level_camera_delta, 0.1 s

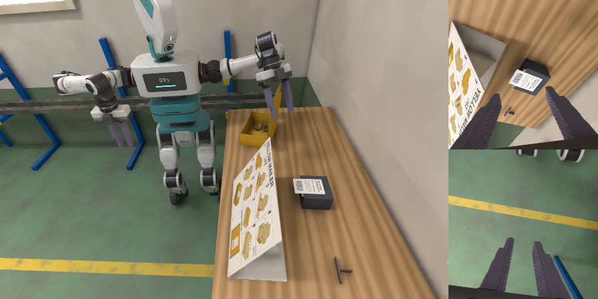R -443 569 729, 0 100 0, 100 0 -3, 31. L 192 489 772, 23 89 -39, 86 0 51, 72. Base. Camera 820, -4 65 76, 100 7 0

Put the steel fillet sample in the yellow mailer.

R501500500500500500500 L501500500500500500500 B500500488
